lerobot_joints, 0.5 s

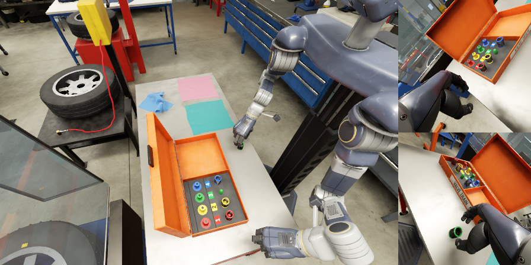R joints -63 -36 17 138 -4 -69 23, 257 -84 72, 0 -1 -100, 87 49 -1, 45, tips 15 17 124, 23 77 126, 6 77 125, -10 40 66, -21 39 59. L joints 69 21 -26 113 45 -108 -44, 376 357 144, 0 0 -100, -90 43 0, 33, tips 15 -23 125, 23 -71 126, 7 -71 125, -10 -40 66, -22 -39 60. Torso joints 626. Base. Camera 609 397 817, -16 -61 -77, -97 26 -1
{"right_j1.pos": -63.5, "right_j2.pos": -36.3, "right_j3.pos": 17.4, "right_j4.pos": 137.7, "right_j5.pos": -3.8, "right_j6.pos": -68.6, "right_j7.pos": 23.2, "right_grip.pos": 47, "right_thumb_x.pos": 14.5, "right_thumb_y.pos": 16.6, "right_thumb_z.pos": 124.3, "right_index_x.pos": 23.5, "right_index_y.pos": 76.6, "right_index_z.pos": 125.8, "right_middle_x.pos": 6.5, "right_middle_y.pos": 77.4, "right_middle_z.pos": 125.3, "right_ring_x.pos": -9.7, "right_ring_y.pos": 40.4, "right_ring_z.pos": 66.3, "right_little_x.pos": -21.4, "right_little_y.pos": 39.3, "right_little_z.pos": 59.2, "left_j1.pos": 68.6, "left_j2.pos": 20.7, "left_j3.pos": -26.1, "left_j4.pos": 113.1, "left_j5.pos": 45.5, "left_j6.pos": -108.1, "left_j7.pos": -44.0, "left_grip.pos": 34, "left_thumb_x.pos": 15.0, "left_thumb_y.pos": -23.0, "left_thumb_z.pos": 124.6, "left_index_x.pos": 23.5, "left_index_y.pos": -70.7, "left_index_z.pos": 125.5, "left_middle_x.pos": 6.6, "left_middle_y.pos": -71.3, "left_middle_z.pos": 125.3, "left_ring_x.pos": -10.0, "left_ring_y.pos": -39.9, "left_ring_z.pos": 66.1, "left_little_x.pos": -21.5, "left_little_y.pos": -38.8, "left_little_z.pos": 59.8, "t1.pos": 625.9, "forward.pos": 0.0, "left.pos": 0.0, "turn_left.pos": 0.0}

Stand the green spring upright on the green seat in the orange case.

{"right_j1.pos": -63.3, "right_j2.pos": -36.6, "right_j3.pos": 16.9, "right_j4.pos": 137.0, "right_j5.pos": -4.1, "right_j6.pos": -67.5, "right_j7.pos": 23.5, "right_grip.pos": 47, "right_thumb_x.pos": 14.6, "right_thumb_y.pos": 16.4, "right_thumb_z.pos": 124.3, "right_index_x.pos": 23.5, "right_index_y.pos": 76.8, "right_index_z.pos": 125.8, "right_middle_x.pos": 6.4, "right_middle_y.pos": 77.4, "right_middle_z.pos": 125.2, "right_ring_x.pos": -9.7, "right_ring_y.pos": 40.5, "right_ring_z.pos": 66.3, "right_little_x.pos": -21.2, "right_little_y.pos": 39.4, "right_little_z.pos": 59.2, "left_j1.pos": 68.6, "left_j2.pos": 20.7, "left_j3.pos": -26.1, "left_j4.pos": 113.1, "left_j5.pos": 45.5, "left_j6.pos": -108.1, "left_j7.pos": -44.0, "left_grip.pos": 34, "left_thumb_x.pos": 14.9, "left_thumb_y.pos": -23.1, "left_thumb_z.pos": 124.6, "left_index_x.pos": 23.5, "left_index_y.pos": -70.6, "left_index_z.pos": 125.5, "left_middle_x.pos": 6.6, "left_middle_y.pos": -71.3, "left_middle_z.pos": 125.3, "left_ring_x.pos": -10.0, "left_ring_y.pos": -39.9, "left_ring_z.pos": 65.5, "left_little_x.pos": -21.3, "left_little_y.pos": -38.8, "left_little_z.pos": 59.8, "t1.pos": 625.9, "forward.pos": 0.0, "left.pos": 0.0, "turn_left.pos": 0.0}
